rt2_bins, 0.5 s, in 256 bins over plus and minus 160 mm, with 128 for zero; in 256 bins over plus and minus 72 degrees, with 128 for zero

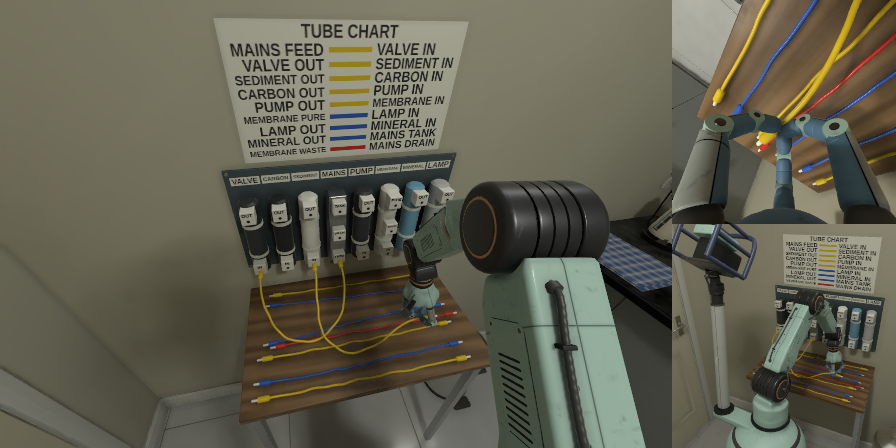R 461 -113 882, -10 -14 -99, 97 21 -13, 1, tips 0 -12 133, 2 3 133, -9 5 132. Base. Head -8 36. Camera 59 198 1547, 80 -11 -59, -14 -99 0

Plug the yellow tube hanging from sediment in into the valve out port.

0 145 218 190 136 115 163 198 128 138 116 120 123 107 138 122 109 128 128 128 128 128
